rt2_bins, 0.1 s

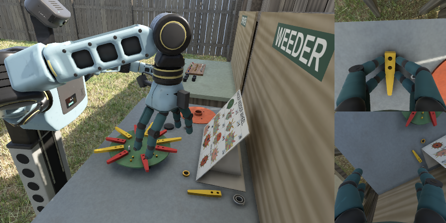R 525 -357 359, 0 0 -100, 64 77 0, 112, tips 19 -66 131, 19 66 131, -19 66 131, -19 -66 131. L 488 537 18, 0 0 -100, 98 -21 0, 21, tips 19 19 131, 19 -19 131, -19 -18 131, -19 17 131. Base. Camera 547 -733 619, -5 89 -46, 100 7 3

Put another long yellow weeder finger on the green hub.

0 128 128 128 128 128 128 0 128 128 128 128 128 128 128 128 128 128 128 128 128 120 137 128 127 132 249 128 125 127 128 133 126 128 132 126 128 124 126 128 128 128
